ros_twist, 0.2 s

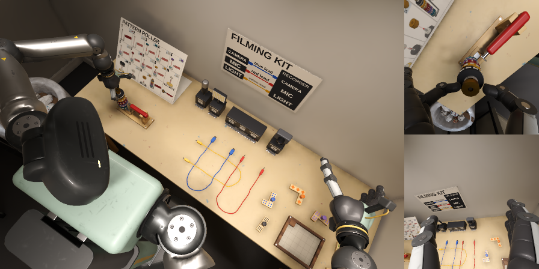R 399 -535 600, 92 9 -39, 2 -98 -20, 126, tips 0 -75 145, 23 74 147, 0 74 147, -23 74 147. L 449 399 163, 0 0 -100, -82 -57 0, 36, tips 0 28 129, 23 -103 129, 0 -26 130, -23 -102 129. Base. Camera 64 -264 1217, 36 17 -92, 52 -86 4

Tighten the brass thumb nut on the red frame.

right_twist: {linear: {x: 0.000, y: 0.000, z: 0.000}, angular: {x: 0.00, y: 0.00, z: 0.00}}
right_gripper: {position: 0.126}
right_thumb: {thumb_x: 0.000, thumb_y: 0.000, thumb_z: 0.000}
right_index: {index_x: 0.000, index_y: 0.000, index_z: 0.000}
right_middle: {middle_x: 0.000, middle_y: 0.000, middle_z: 0.000}
right_ring: {ring_x: 0.000, ring_y: 0.000, ring_z: 0.000}
left_twist: {linear: {x: 0.003, y: 0.006, z: -0.003}, angular: {x: 0.00, y: 0.00, z: 0.00}}
left_gripper: {position: 0.033}
left_thumb: {thumb_x: 0.000, thumb_y: -0.008, thumb_z: -0.001}
left_index: {index_x: 0.000, index_y: 0.006, index_z: 0.005}
left_middle: {middle_x: 0.000, middle_y: 0.019, middle_z: -0.002}
left_ring: {ring_x: 0.000, ring_y: 0.005, ring_z: 0.005}
cmd_vel: {linear: {x: 0.000, y: 0.000}, angular: {z: 0.00}}
